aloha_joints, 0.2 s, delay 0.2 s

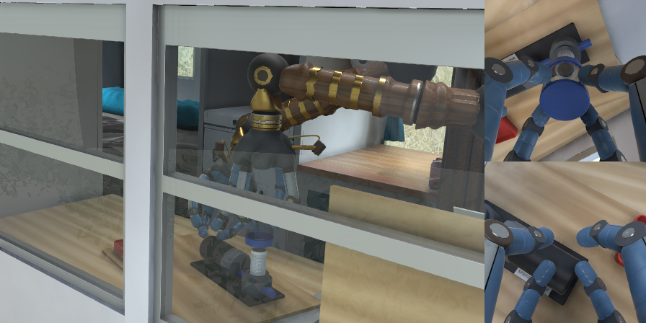R joints -40 96 116 115 -37 -79 19, 770 -243 106, 66 30 -69, -15 -85 -51, 43, tips 0 -31 179, 31 0 178, 0 31 179, -30 -1 177. L joints 8 84 -80 68 -100 97 162, 777 -74 177, 0 0 -100, -21 98 0, 49, tips 0 34 178, 34 0 178, 0 -34 178, -34 0 178. Torso joints 287. Base. Camera 1548 743 538, -64 -73 -22, -76 65 5
[0.133, 1.462, -1.401, 1.193, -1.743, 1.685, 2.825, 0.25, 0.000, 0.034, 0.178, 0.034, 0.000, 0.178, 0.000, -0.034, 0.178, -0.034, 0.000, 0.178, -0.701, 1.669, 2.029, 2.012, -0.643, -1.375, 0.334, 0.22, 0.000, -0.031, 0.179, 0.031, 0.000, 0.178, 0.000, 0.031, 0.179, -0.030, -0.001, 0.177, 0.287, 0.000, 0.000, 0.000]

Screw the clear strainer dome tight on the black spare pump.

[0.132, 1.458, -1.404, 1.189, -1.745, 1.681, 2.821, 0.17, 0.000, 0.021, 0.172, 0.014, -0.002, 0.168, 0.001, -0.014, 0.169, -0.015, 0.002, 0.170, -0.701, 1.665, 2.032, 2.007, -0.641, -1.370, 0.337, 0.22, 0.000, -0.031, 0.179, 0.031, 0.000, 0.178, 0.000, 0.031, 0.179, -0.032, 0.000, 0.179, 0.287, 0.000, 0.000, 0.000]
